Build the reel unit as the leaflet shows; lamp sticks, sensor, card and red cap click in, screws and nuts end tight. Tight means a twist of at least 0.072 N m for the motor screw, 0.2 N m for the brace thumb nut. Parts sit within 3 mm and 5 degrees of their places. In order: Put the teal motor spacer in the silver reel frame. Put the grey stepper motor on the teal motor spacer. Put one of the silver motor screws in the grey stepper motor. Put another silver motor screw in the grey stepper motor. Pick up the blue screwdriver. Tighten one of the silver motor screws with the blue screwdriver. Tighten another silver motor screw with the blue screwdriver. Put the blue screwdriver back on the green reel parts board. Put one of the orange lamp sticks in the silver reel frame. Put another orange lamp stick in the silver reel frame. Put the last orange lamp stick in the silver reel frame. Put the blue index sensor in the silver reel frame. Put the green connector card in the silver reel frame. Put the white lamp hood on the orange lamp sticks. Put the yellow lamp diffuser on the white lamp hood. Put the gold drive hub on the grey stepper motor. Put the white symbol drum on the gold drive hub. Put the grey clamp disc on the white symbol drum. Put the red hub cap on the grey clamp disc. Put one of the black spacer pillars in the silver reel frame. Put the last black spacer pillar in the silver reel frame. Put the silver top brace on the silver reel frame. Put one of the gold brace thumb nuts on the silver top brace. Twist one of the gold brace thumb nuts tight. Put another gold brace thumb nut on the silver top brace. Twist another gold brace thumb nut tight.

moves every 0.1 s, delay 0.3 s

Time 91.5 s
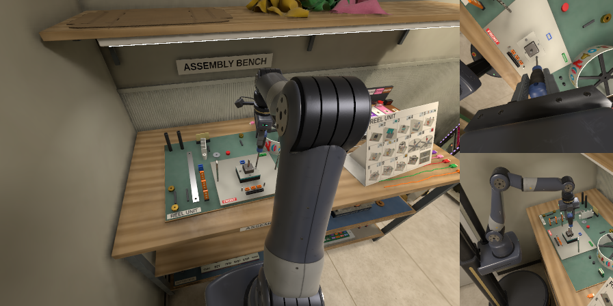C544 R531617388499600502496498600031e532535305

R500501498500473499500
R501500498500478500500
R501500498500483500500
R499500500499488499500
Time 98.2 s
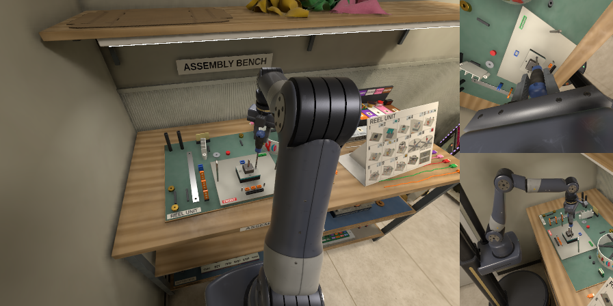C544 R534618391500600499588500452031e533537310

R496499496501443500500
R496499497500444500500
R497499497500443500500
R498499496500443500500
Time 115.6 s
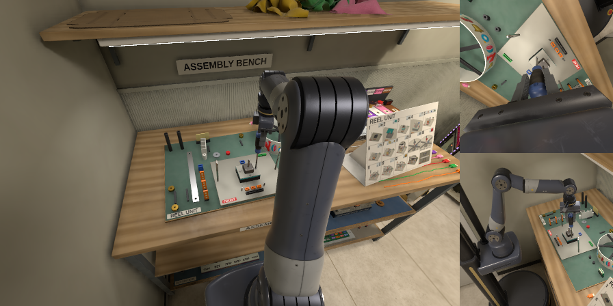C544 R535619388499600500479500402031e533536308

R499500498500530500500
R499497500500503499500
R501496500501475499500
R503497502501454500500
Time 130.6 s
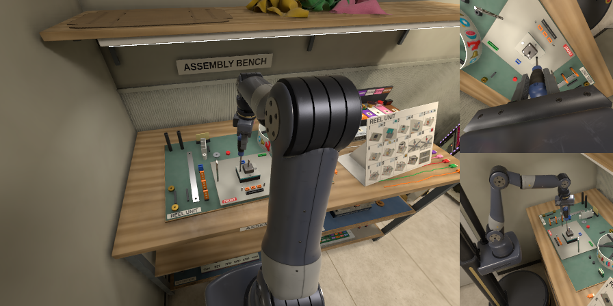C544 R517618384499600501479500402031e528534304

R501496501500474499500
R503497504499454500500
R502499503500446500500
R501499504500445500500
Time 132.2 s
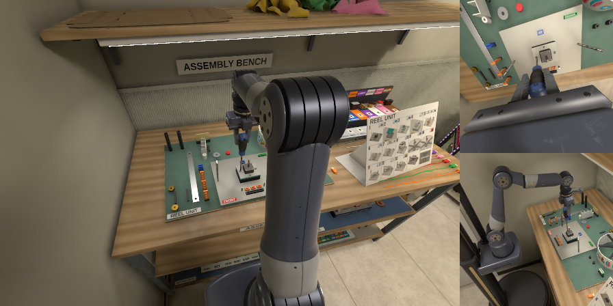C544 R515617387500600499593500537031e527536307

R499500495500443500500
R499499495500443500500
R500499495500444500500
R501499495500445500500
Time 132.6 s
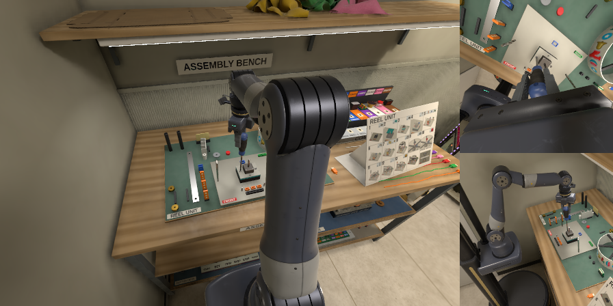C544 R513617386501600500543500590031e526535306

R502500495500444500500
R503500496500446500500
R502503496501466500500
R501505498
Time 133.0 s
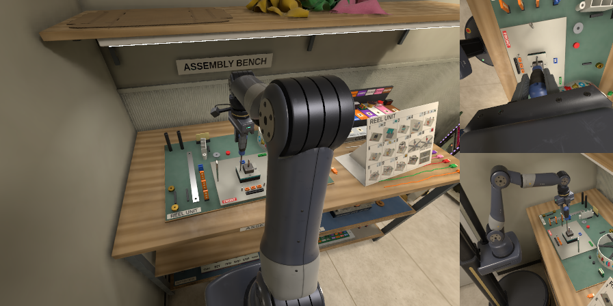C544 R513617384501600500452500588031e527535304

R501504499500498500500
hold
hold
hold
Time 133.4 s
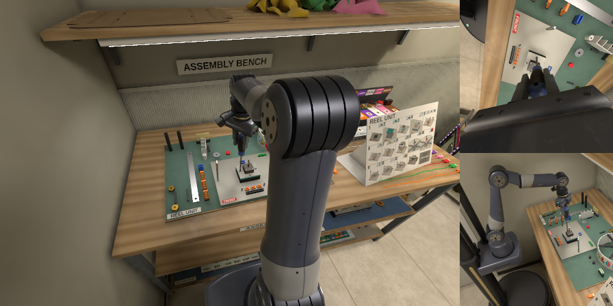C544 R514618383501600502421500561031e527534303

R500504500500525500500
R499504503499548500500
R499504504499557500500
R500504505499555500500
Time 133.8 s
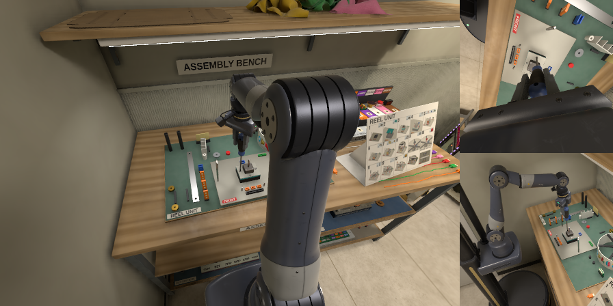C544 R514618383500600501423500564031e527534303

R501504502500542500500
R501504501500528500500
R502504501500522500500
R502504502499520500500
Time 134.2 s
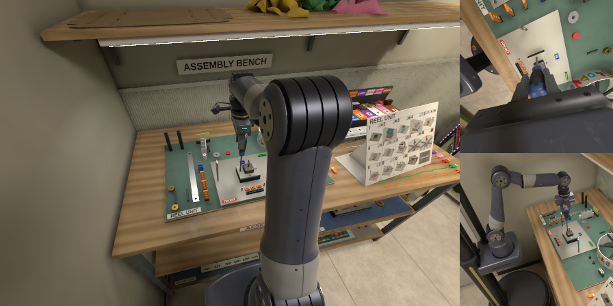C544 R513618384501600500484500599031e527535305

R500504501500520499500
R500504501500523499500
R503504502500536500500
R503504503500550500500
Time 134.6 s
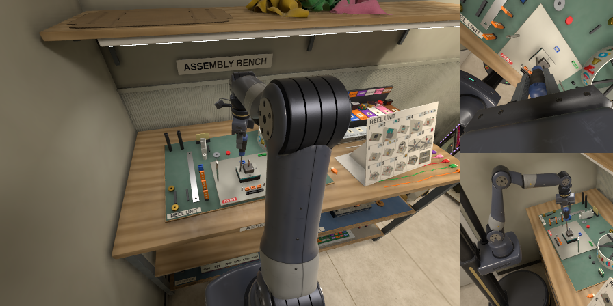C544 R513618385500600500523500597031e527535306

R504504502500557500500
R505504502500556500500
R504504501500543500500
R504504500500529500500
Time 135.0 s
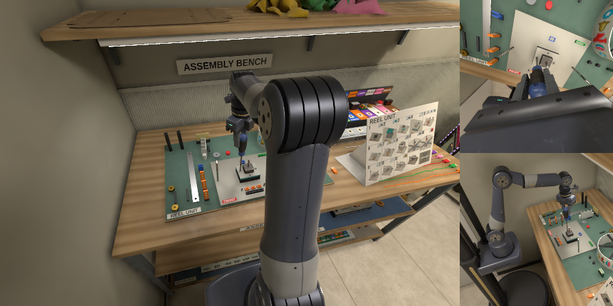C544 R514618386501600500565500576031e526536307

R503504499500521500500
R503504499500520500500
R502504501499520499500
R502504501499523499500
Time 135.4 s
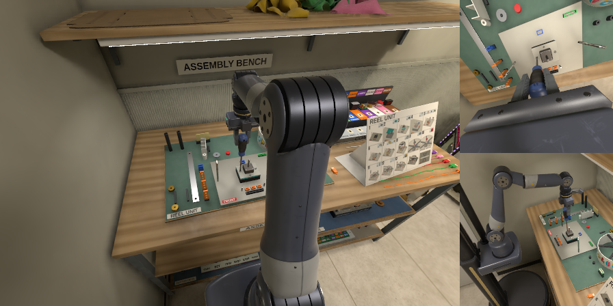C544 R515618387500600499597500523031e527536307

R503504499500536499500
R506504498500548500500
R505504498500541500500
R502504498500528499500
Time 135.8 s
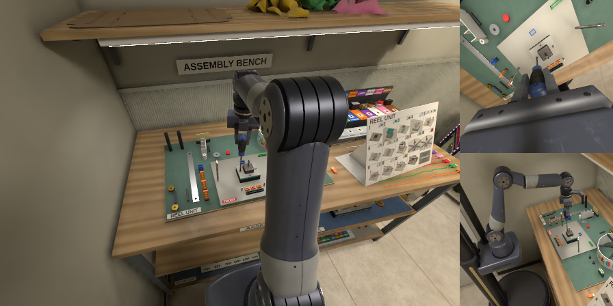C544 R516618387500600499599500487031e527536308

R502504498500522499500
R503504498500520500500
R503504498500520500500
R501504498500522499500
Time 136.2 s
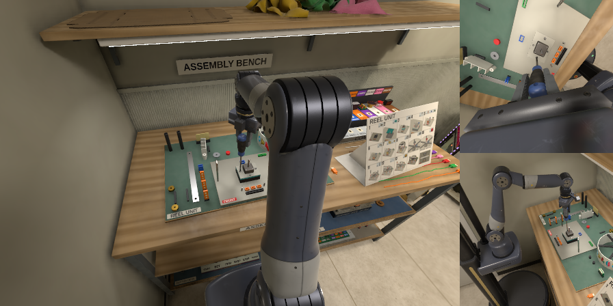C544 R517618386499600499581500442031e528536307

R502504498499535499500
R503504496499550500500
R502504494500558500500
R500504494500560499500
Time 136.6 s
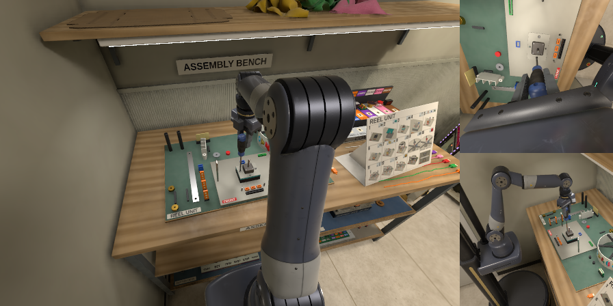C544 R517618386499600500555500417031e528535306

R499504496499558499500
R500503496499554500500
R500500497500532500500
R501497499500503500500
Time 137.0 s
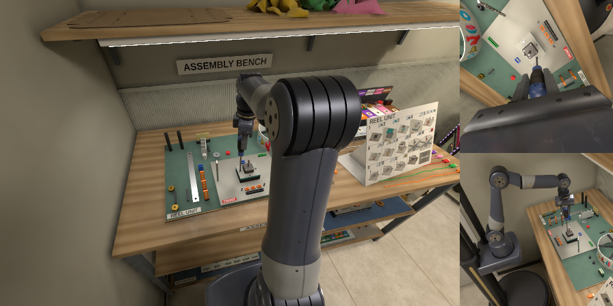C544 R517618384499600501476500403031e528534304

R501496501500475499500
R503498502500455500500
R502500503500446500500
R501499504500443500500
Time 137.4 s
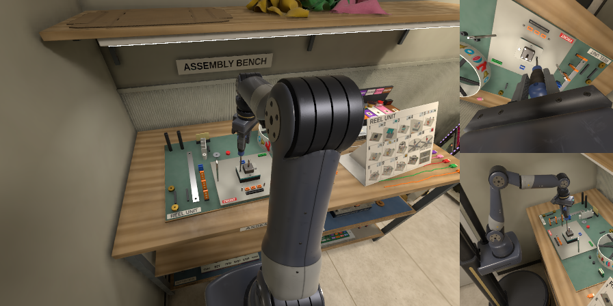C544 R517618383499600501445500417031e528534303

R500499505500442500500
R499499504500444500500
R498500503500444500500
R497499503500443500500
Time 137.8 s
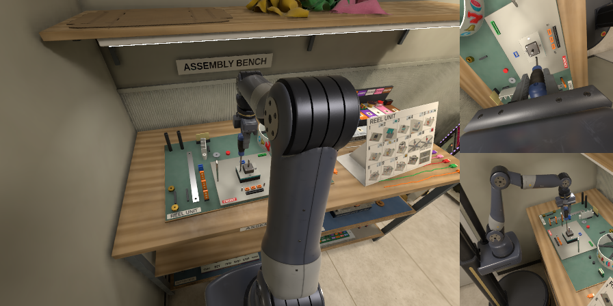C544 R518617385499600500527500404031e528535304

R497499502500444500500
R496500501500445500500
R496500500500444500500
R496499499500442500500
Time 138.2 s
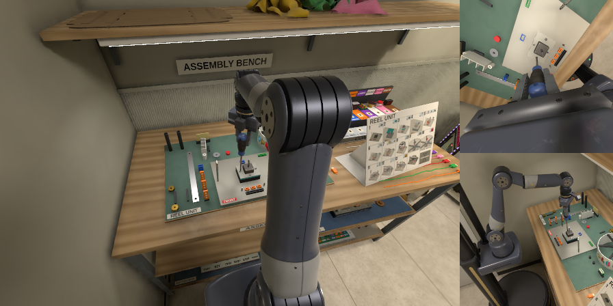C544 R516618387500600499590500456031e528536307

R496499498500442500500
R496499497500443500500
R497499497500443500500
R499499496500443501500
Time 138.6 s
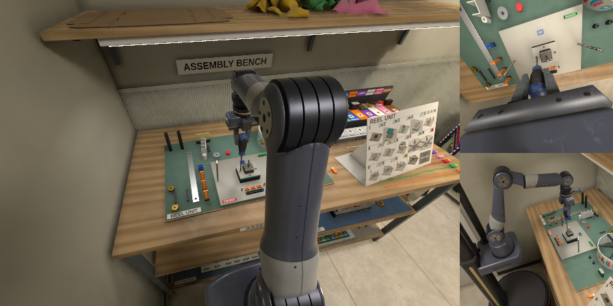C544 R515618387501600499593500538031e527536307

R500499495500444501500
R500499493501444500500
R500499494501444500500
R501500496500444500500
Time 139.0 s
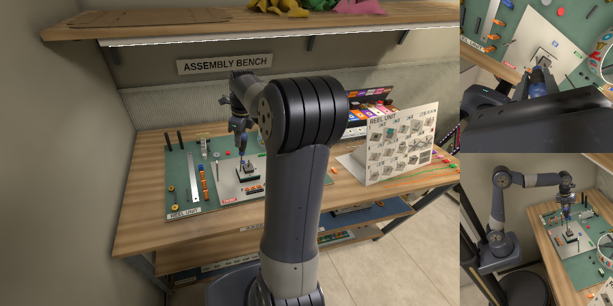C544 R513618386501600499533500594031e526535306

R503500496500443500500
R503500496500447500500
R502502497500466500500
R501505499
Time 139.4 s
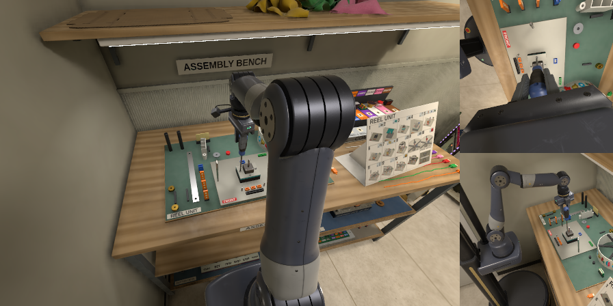C544 R513618384501600500452500587031e527534304

R501505499
hold
hold
R500504500500524500500
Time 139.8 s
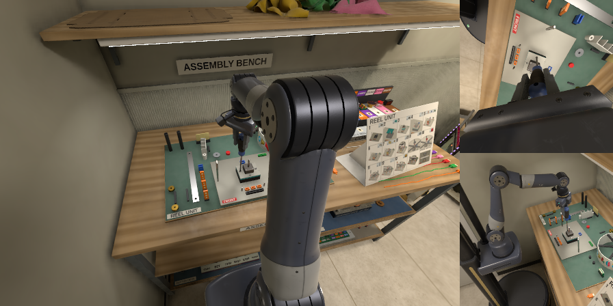C544 R514618383500600501421500561031e527534303

R499503502500548500500
R497503504499557499500
R498503505499555499500
R500503503500542500500
R503503502500528501500
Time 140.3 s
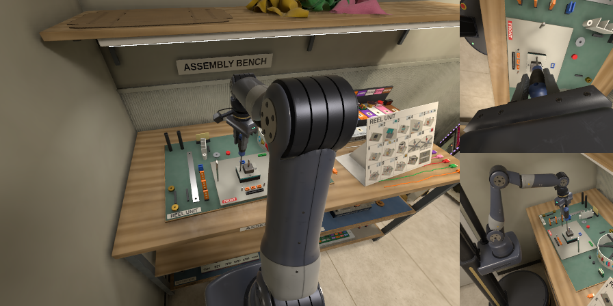C544 R513618383500600501446499584031e527534304

R501503501500521500500
R500503501500520499500
R500503501500520499500
R502503501500523500500
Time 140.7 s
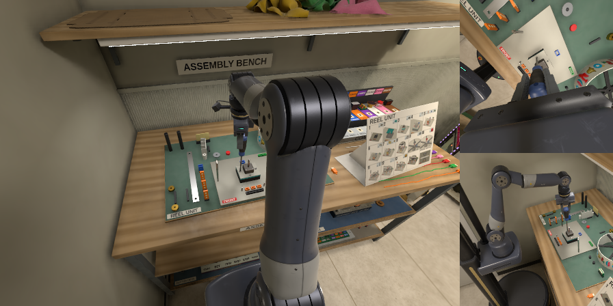C544 R513618385501600500501500600031e527535306

R502503502500536500500
R503503503500550500500
R504503503500557500500
R505504502500559500500
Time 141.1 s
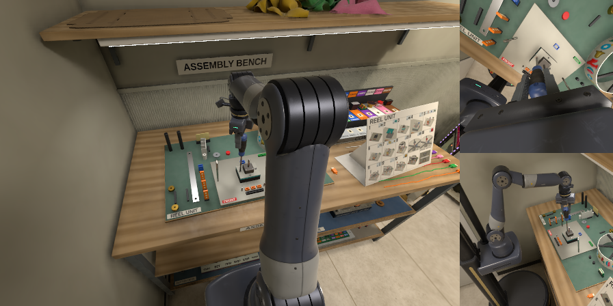C544 R513618386501600500535500594031e526535306

R506504501500558500500
R506504500500559500500
R505504499500559499500
R505504498500559499500
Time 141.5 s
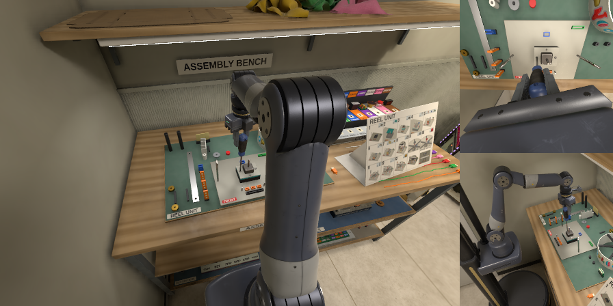C544 R514618387500600499591500542031e527536308

R506504497500558500500
R505504496500558500500
R503504495500558499500
R502504495500559499500
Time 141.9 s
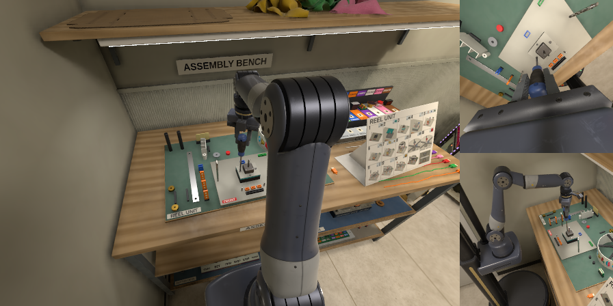C544 R516618387500600499591500459031e528536307

R503504496499558500500
R502504496499556500500
R500504497499543499500
R500504497500528499500
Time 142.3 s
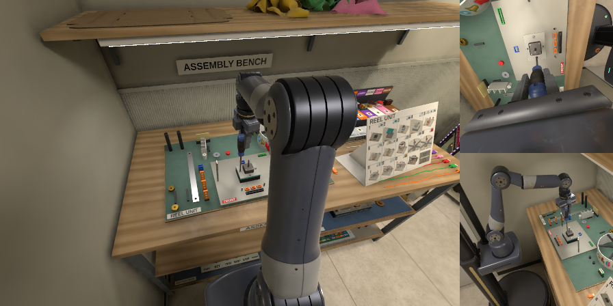C544 R517618385499600500529501404031e528535305

R500504497500522499500
R499504497500520499500
R499504499499520499500
R501503499499518500500
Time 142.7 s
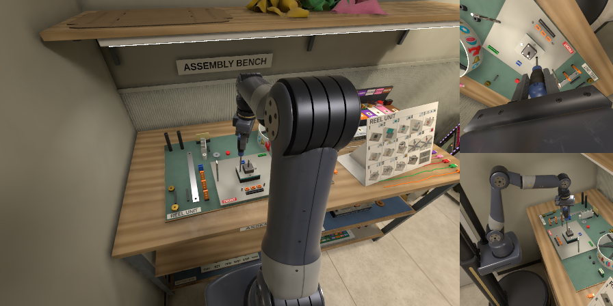C544 R517618384499600500471500404031e528534304

R501500498500509500500
R502497499500495500500
R501496501500474499500
R502498504499455499500
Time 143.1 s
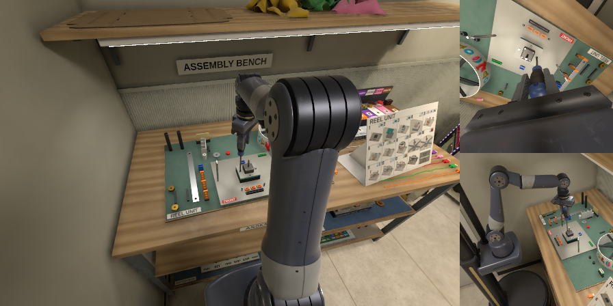C544 R517618383499600500442500418031e528534304

R502499503500446500500
R502499504500444501500
R500499504500443500500
R499500504500443500500
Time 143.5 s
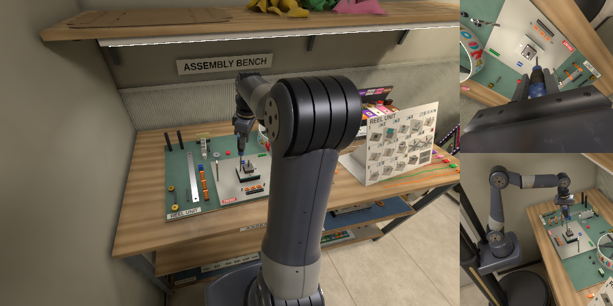C544 R517618384500600500475500403031e528534304

R497500503500443500500
R497499503500444500500
R497499502500444500500
R498499501500444501500
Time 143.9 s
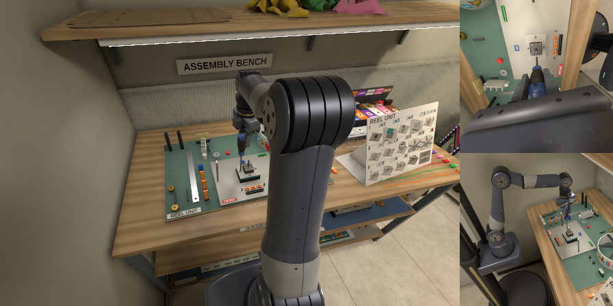C544 R517618386500600499556500417031e528535306

R497499500500443501500
R495499499500444500500
R496500497501444500500
R497500496501444500500
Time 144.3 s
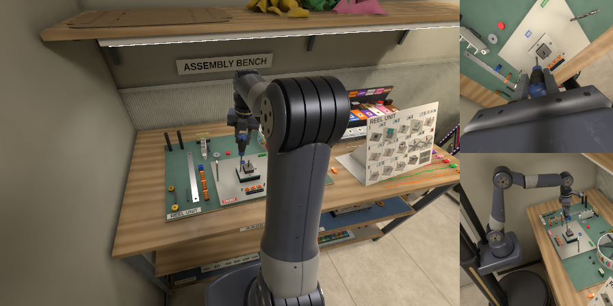C544 R516618387500600499599500486031e527536307

R497499497500444500500
R498499496500443500500
R499499495500442500500
R499499495500443500500
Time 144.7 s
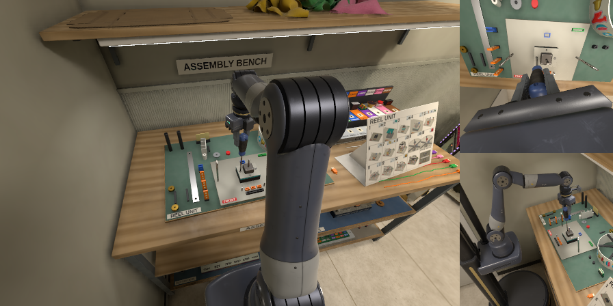C544 R514618386500600500577500564031e527536306

R500499496500444500500
R501499496500443500500
R503499494501444500500
R503500494501447500500
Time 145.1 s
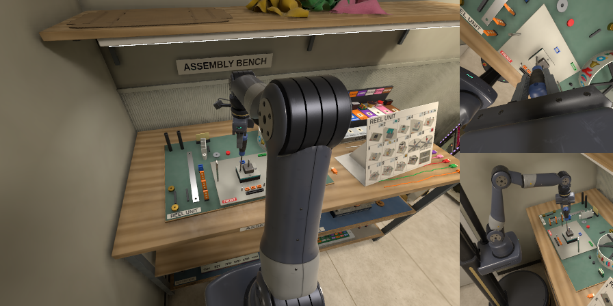C544 R513618385501600500513500599031e526535305

R502503497500467500500
R501506499500488500500
R501505499500498500500
hold
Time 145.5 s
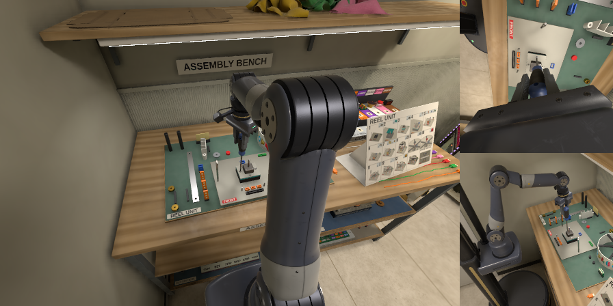C544 R514618383500600501428500570031e527534303

hold
R499503502499524500500
R498503503499548500500
R499503505499558500500
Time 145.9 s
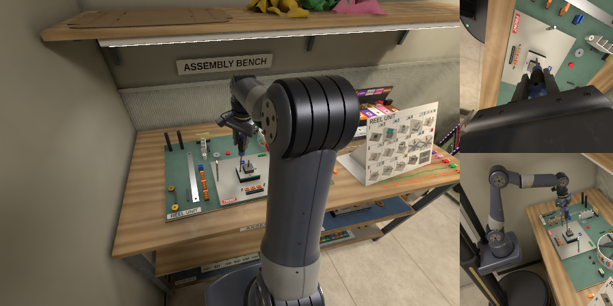C544 R514619383500600501421499561031e527534303

R499503504500559500500
R501503504500559500500
R502504504500556500500
R502504503500543500500
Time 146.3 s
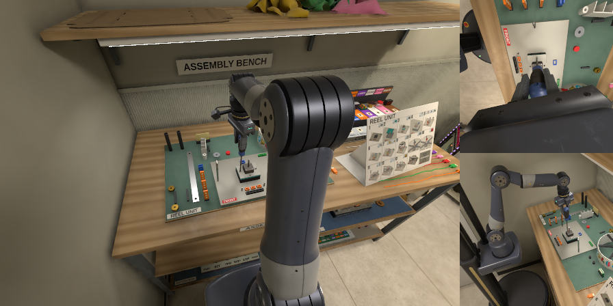C544 R513618384501600500464500593031e527535305

R500504502500529499500
R502504501500521500500
R502504501500520500500
R502504501500520500500
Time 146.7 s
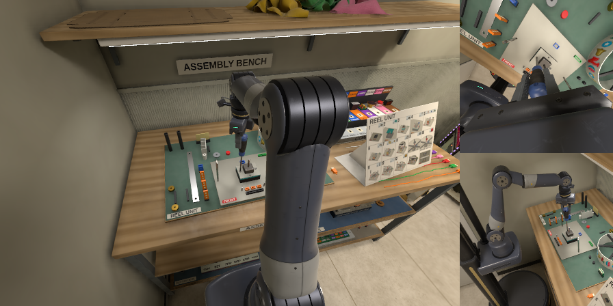C544 R513619386501600500539500592031e526535306

R502504501500523500500
R503504501500536500500
R505504501500550500500
R506504501500556500500
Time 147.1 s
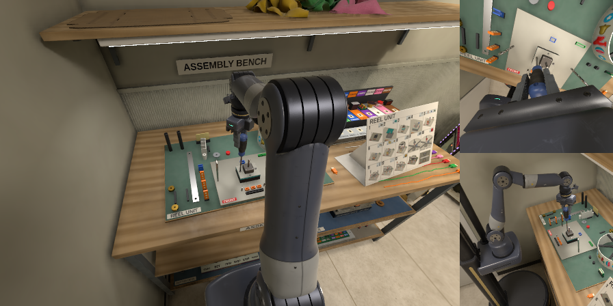C544 R514619386501600499564500577031e526536307

R506504500500558500500
R505504499500559499500
R504504498500559499500
R504504497500559499500
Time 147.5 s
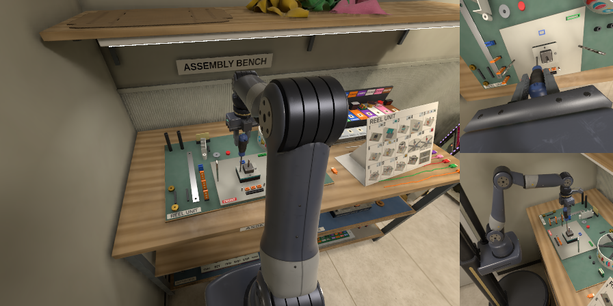C544 R515619387500600499595501532031e527536308

R505504496500558500500
R504504496500558500500
R503504496499558500500
R501504496499559499500
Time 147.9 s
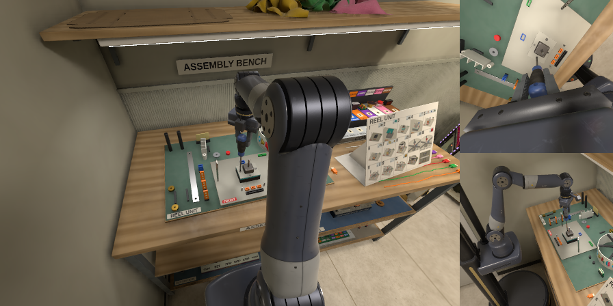C544 R517619386499600499580500440031e528536307

R500504494500560499500
R500504494500558500500
R499504495500555500500
R500503498499535500500
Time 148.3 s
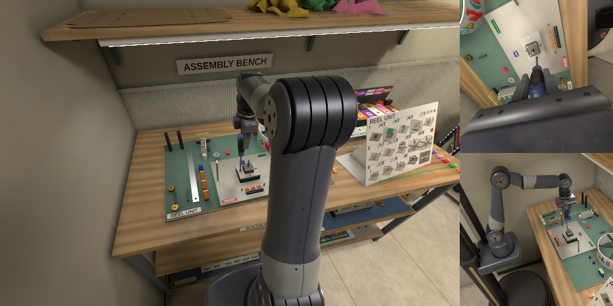C544 R517619385499600500507500400031e528535305

R501501500499511500500
R502500500
R500499499500498499500
R500498499500497499500
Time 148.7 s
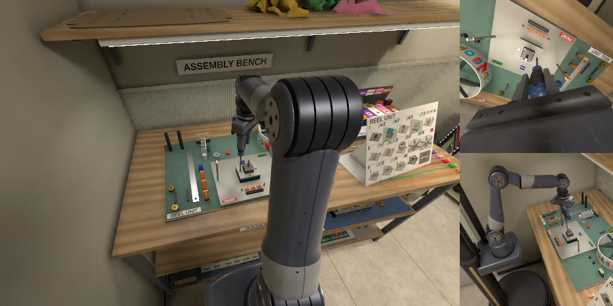C544 R517619383499600501441500419031e528534303

R502497499500494500500
R503497501500476500500
R503498503500455500500
R501499504500445500500
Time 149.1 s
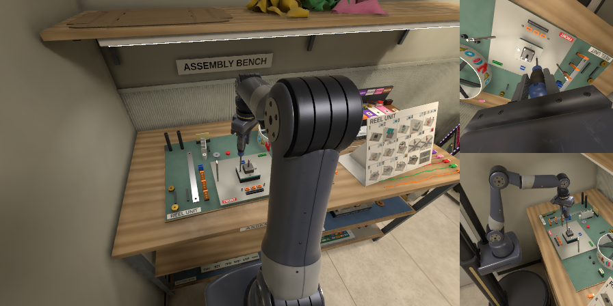C544 R517618383499600501443500418031e528534303

R500499504500444500500
R499499504500443500500
R499500504500444500500
R498500504500444500500
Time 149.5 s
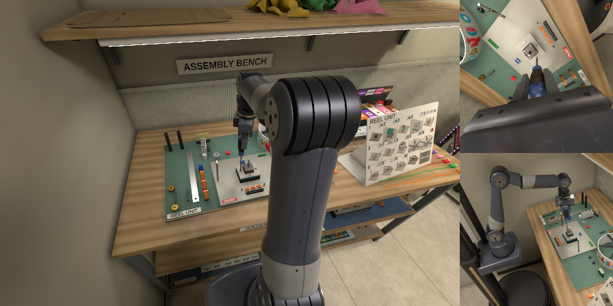C544 R518618384499600500495500400031e528534304

R497499503500443500500
R497499501500444500500
R496500500500443500500
R497500500500443501500
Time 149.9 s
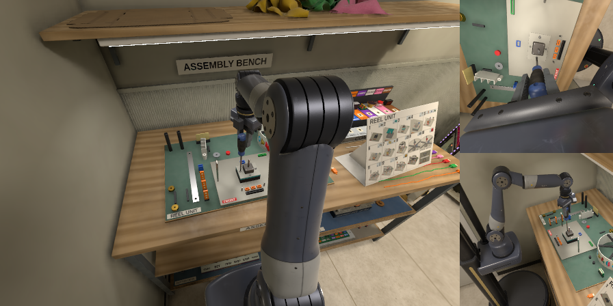C544 R517618386500600499572500430031e528536307

R497499500500444501500
R496499499500442500500
R496499496501443500500
R497499495501443500500
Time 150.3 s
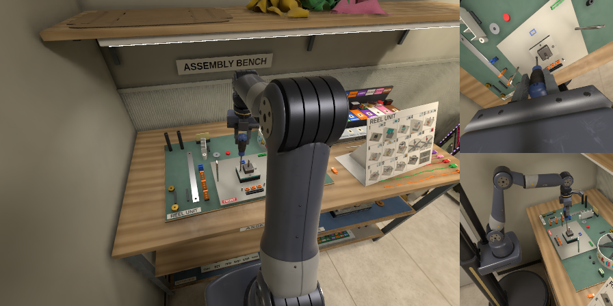C544 R515618387500600499600500506031e527536307

R498499496500444500500
R499499495500443500500
R500499495500446500500
R500499496500459500500
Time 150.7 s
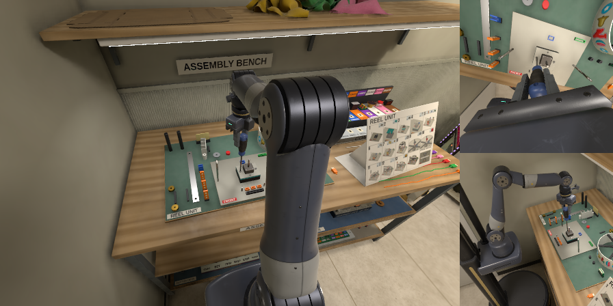C544 R514618386501600500562500579031e527535306

R500500498500473500500
R501500498500480500500
R501499498500481500500
R501499498500481500500
